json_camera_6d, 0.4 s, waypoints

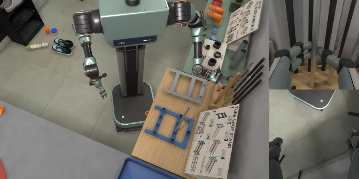R -254 -4 1453, 1 48 88, 62 69 -38, 126, tips 0 -75 146, 12 74 147, -12 74 147. L 625 -29 1333, 85 46 -25, -52 75 -40, 6, tips 0 12 145, 12 -11 146, -12 -11 147. Base. Camera 1334, 0 -48 -88
{"right": {"position": [-0.254, -0.004, 1.453], "rotation": [0.787, -0.545, 0.289, 0.617, 0.689, -0.380], "gripper": 0.126, "thumb": [0.000, -0.075, 0.146], "index": [0.012, 0.074, 0.147], "middle": [-0.012, 0.074, 0.147]}, "left": {"position": [0.625, -0.029, 1.333], "rotation": [0.000, -0.475, -0.880, -0.523, 0.750, -0.404], "gripper": 0.006, "thumb": [0.000, 0.012, 0.145], "index": [0.012, -0.011, 0.146], "middle": [-0.012, -0.011, 0.147]}, "base": [0.000, 0.000, 0.000]}

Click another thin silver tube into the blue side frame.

{"right": {"position": [-0.254, -0.004, 1.453], "rotation": [0.787, -0.545, 0.289, 0.617, 0.690, -0.380], "gripper": 0.126, "thumb": [0.000, -0.075, 0.146], "index": [0.012, 0.074, 0.147], "middle": [-0.012, 0.074, 0.147]}, "left": {"position": [0.608, -0.053, 1.277], "rotation": [-0.005, -0.477, -0.879, -0.554, 0.733, -0.394], "gripper": 0.000, "thumb": [0.000, -0.013, 0.131], "index": [0.012, 0.009, 0.136], "middle": [-0.012, 0.010, 0.136]}, "base": [0.000, 0.000, 0.000]}
